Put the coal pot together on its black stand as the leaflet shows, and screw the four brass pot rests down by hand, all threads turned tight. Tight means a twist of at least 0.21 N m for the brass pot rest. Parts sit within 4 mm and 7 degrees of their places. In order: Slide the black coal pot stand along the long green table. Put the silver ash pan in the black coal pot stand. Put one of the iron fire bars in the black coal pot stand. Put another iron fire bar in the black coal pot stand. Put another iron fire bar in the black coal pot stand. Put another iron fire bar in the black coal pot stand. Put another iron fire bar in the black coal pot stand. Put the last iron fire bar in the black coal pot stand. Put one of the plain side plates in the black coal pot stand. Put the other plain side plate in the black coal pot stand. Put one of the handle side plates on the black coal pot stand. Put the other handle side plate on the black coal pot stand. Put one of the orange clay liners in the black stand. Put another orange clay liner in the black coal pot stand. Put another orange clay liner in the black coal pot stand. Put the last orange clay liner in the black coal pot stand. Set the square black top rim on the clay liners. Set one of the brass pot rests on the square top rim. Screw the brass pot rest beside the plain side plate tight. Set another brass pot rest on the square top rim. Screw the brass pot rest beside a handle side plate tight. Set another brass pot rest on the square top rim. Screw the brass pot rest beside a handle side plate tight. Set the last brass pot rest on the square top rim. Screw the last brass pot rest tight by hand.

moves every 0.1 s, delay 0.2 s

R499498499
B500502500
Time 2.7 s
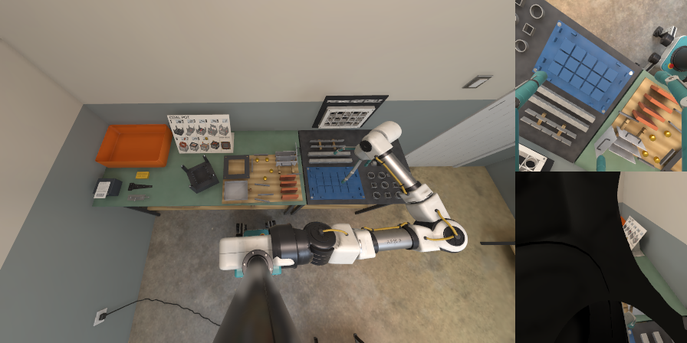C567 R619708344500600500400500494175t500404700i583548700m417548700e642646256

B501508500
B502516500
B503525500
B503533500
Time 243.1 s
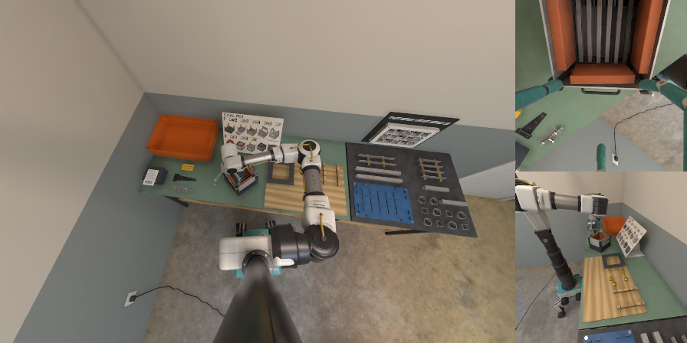C567 R451755342480597488515491402130t500428699i561535700m438536699e556673343

hold
Ri501500500
Rt500503500i499498500m503498500
Rt500509500i494496500m508495500
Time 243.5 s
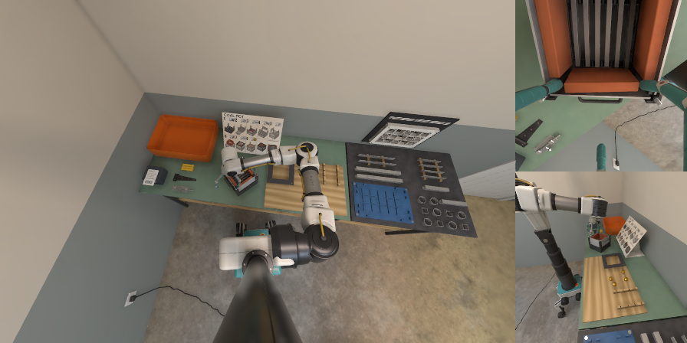C567 R451760342480597489514491401130t500428699i561536700m438536699e555674343

Rt500512500i491494500m510494500
Rt500501500i498498500m502498500
Rt500504501i493493501m504497501
Rt500509501i487489501m509495501
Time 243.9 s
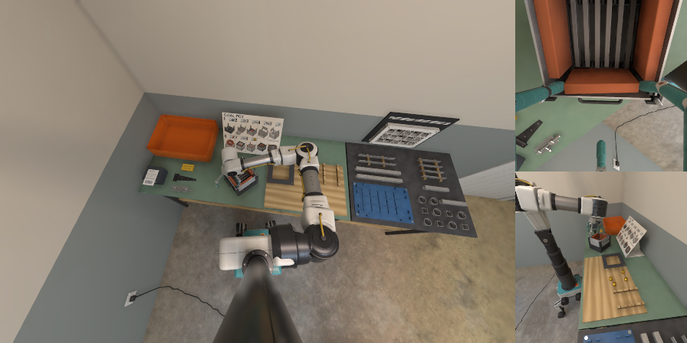C567 R451760342480597489514492401118t500434699i558536699m447531699e555674343

Rt500511501i486489501m511494501
R499500499t500515500i484487500m511494500
Ri485485500
hold
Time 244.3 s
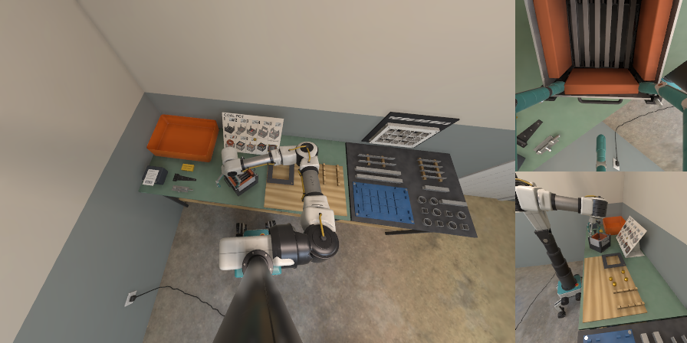C567 R451760342480597489514492401109t500435700i556536700m456526700e555674343

Ri486484500
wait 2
R499499499499500500500i487483500
R499498499498500499500
R499497500
R498497500497499498500
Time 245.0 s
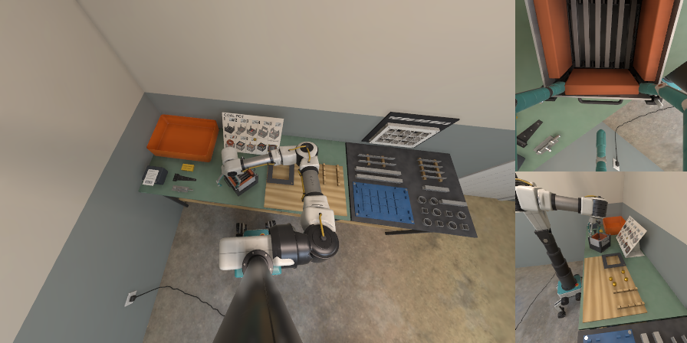C567 R451760342480597489514491401105t500435699i556536700m461523700e555674343

R498496501497499498500
R498496502497500498500i487482500
R498495502497500498500
R499495502497500498500
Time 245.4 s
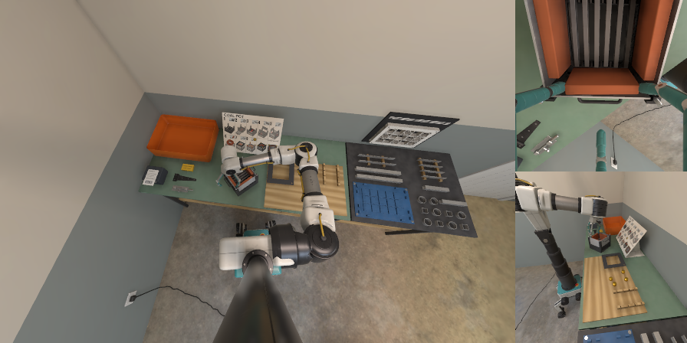C567 R451759342482597485515488402105t500435699i556536700m461523700e553674343

R499496501497499499500
R499496500498499499500
R499497500499500499500
Ri488481500
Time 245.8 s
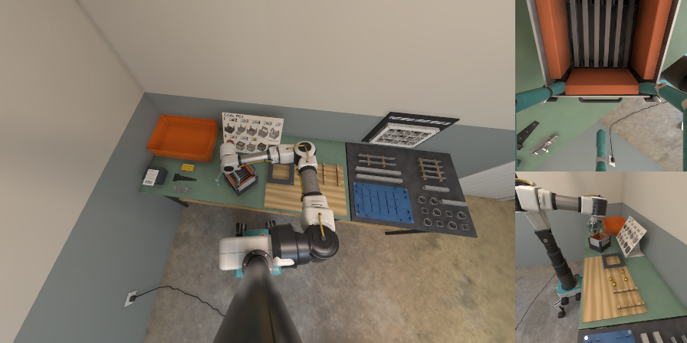C567 R451759343483597482515484402105t500435699i556536700m461523700e552673343

hold
R499498499
hold
hold
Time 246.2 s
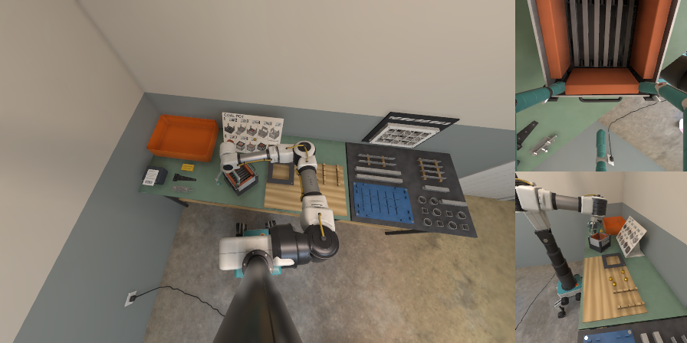C567 R451758343484597481514483402106t500435699i558535700m461523700e552673343

R499498499500500500500
R500498499
R500498500499500501500
R500498500499501502500
R500498500499501502500
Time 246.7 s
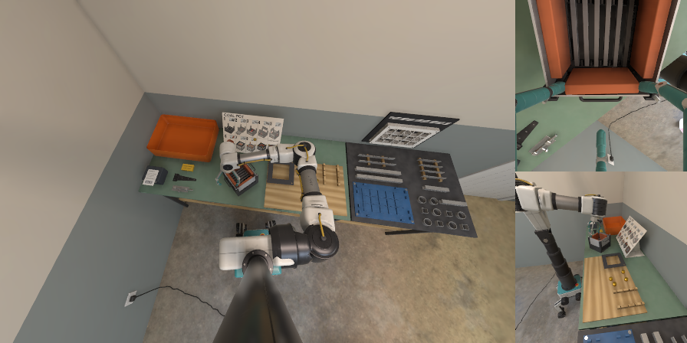C567 R451758343484597481514483402106t500435699i558535700m461523700e552673343

R500498499499501502500
R500498499499501502500
R501498499499501502500
R501498500499501502500
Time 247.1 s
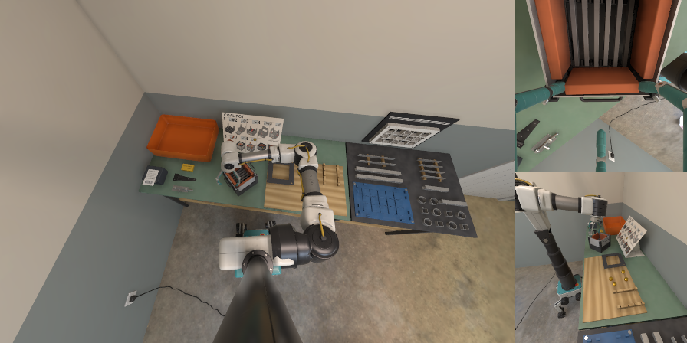C567 R451758343481596480514482403106t500435699i558535700m461523700e554674343

hold
R499501499
R499503499
R499505499
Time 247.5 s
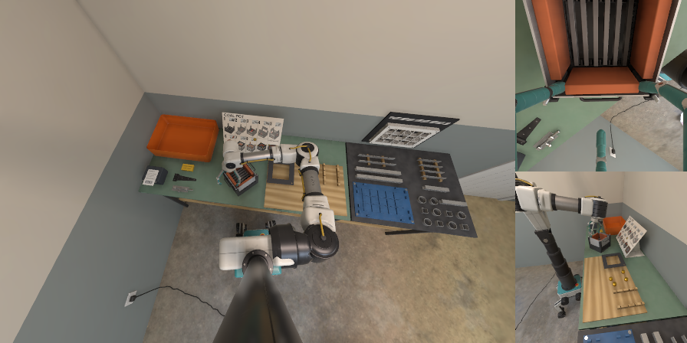C567 R451758343479595479513481403106t500435699i558535700m461523700e556674342

R499504499501500499500
R498503498501500498500
R498502498502500498500
hold
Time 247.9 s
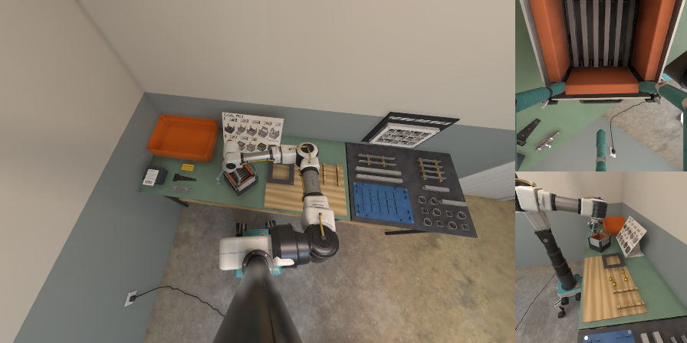C567 R451759343479595479513481403106t500435699i558535700m461523700e555675342

R499500499
hold
hold
Rt500507500i493491500
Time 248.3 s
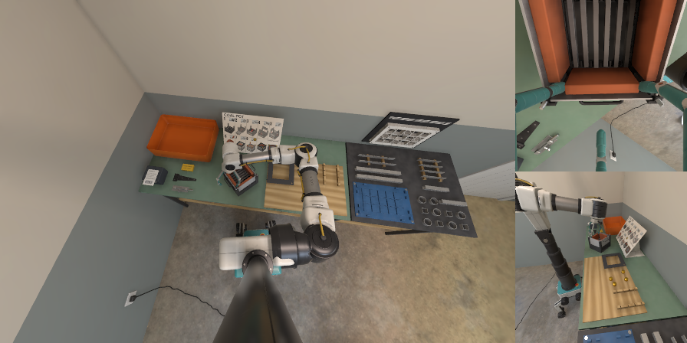C567 R451760343480596480513482402106t500435699i558535700m461523700e554675342

Rt500499500i500500501
Ri501500500m499501500
R500497499t500499500i501500500m498501500
R500492499t500498500i502500500m497502500
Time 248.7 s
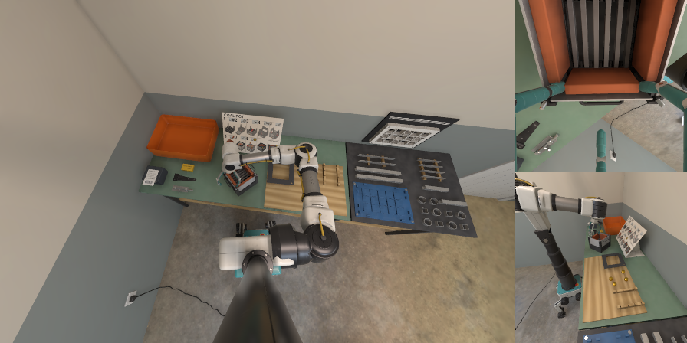C567 R451760343480596480513482402108t500434699i559536700m461523700e554675342

R500485499t500500501i500499500m499501500
R502477500t500494500i505502500m493504500
R507471501t500490500i510505500m484509500
R523471504t500488500i512506500m478513500
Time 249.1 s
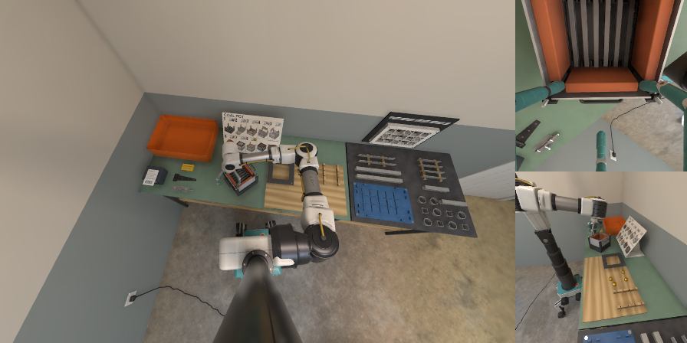C567 R451757343480596480513483402112t500432700i560536700m458524700e555673343

R540473509501500499500t500494500i506503500m482510499e537480499
R556479513502500498500t500500499i501500500e551481495
R565485515502499498500t500503500i497498500e556483491
R570492516503499498500i497498500e560488486
